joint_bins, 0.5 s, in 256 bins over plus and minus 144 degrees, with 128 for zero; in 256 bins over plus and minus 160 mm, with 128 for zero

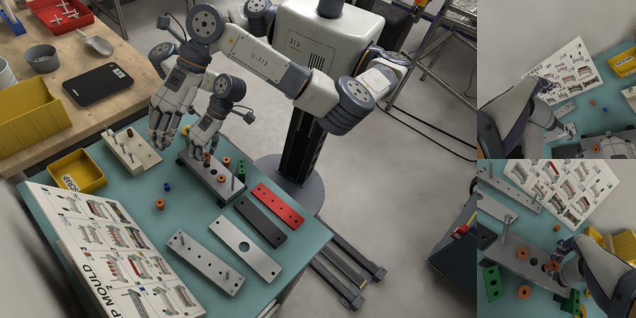R joints 67 34 -70 124 39 -105 84, 496 -94 943, 0 0 -100, 99 -17 0, 20, tips 15 26 124, 24 61 125, 6 62 125, -10 43 56, -22 42 51. L joints 106 1 -71 67 63 -97 60, 621 -69 1194, 0 0 -100, -100 0 0, 96, tips 15 12 123, 21 -106 124, 4 -106 125, -13 -107 122, -28 -104 102. Torso joints 663. Base. Camera 932 324 1709, -50 -34 -79, -61 79 5

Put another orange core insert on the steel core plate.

127 128 127 128 127 129 128 15 128 128 128 128 128 128 128 128 128 128 128 128 128 128 128 128 128 128 128 128 128 128 255 128 128 128 128 128 128 128 128 128 128 128 128 128 128 128 128 128 128 128
